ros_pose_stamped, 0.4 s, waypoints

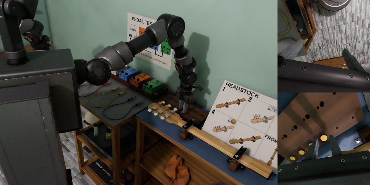R 169 -750 62, 0 0 -100, -100 -5 0, 31. L 454 -52 211, 0 0 -100, 0 100 0, 110. Base. Camera -745 -138 829, 79 -30 -53, -33 -94 3
right_pose: {position: {x: 0.1689, y: -0.7502, z: 0.0624}, orientation: {x: 0.723, y: -0.691, z: 0.001, w: 0.001}}
right_gripper: {position: 0.0309}
left_pose: {position: {x: 0.4538, y: -0.0517, z: 0.2109}, orientation: {x: 0.000, y: -1.000, z: 0.000, w: 0.000}}
left_gripper: {position: 0.1100}
base: {forward: 0.0000, left: 0.0000, turn_left: 0.000}

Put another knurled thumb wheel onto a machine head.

right_pose: {position: {x: 0.1685, y: -0.7492, z: 0.0443}, orientation: {x: 0.723, y: -0.691, z: 0.001, w: 0.001}}
left_pose: {position: {x: 0.4537, y: -0.0517, z: 0.2109}, orientation: {x: 0.000, y: -1.000, z: 0.000, w: 0.000}}
base: {forward: 0.0002, left: 0.0001, turn_left: 0.000}
